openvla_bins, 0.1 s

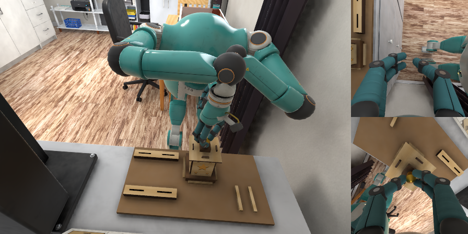R 99 68 549, -8 73 67, -80 36 -48, 12, tips 0 -14 145, 12 14 146, -12 15 146. L 111 -52 759, -42 68 60, 3 -65 76, 12, tips 0 15 146, 12 -14 147, -12 -14 147. Camera 600, 4 -74 -68

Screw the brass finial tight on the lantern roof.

128 128 128 126 156 154 0 128 128 128 128 128 128 128 128 128 128 128 128 128 128 128 25 128 128 128 128 128 128 128 128 128
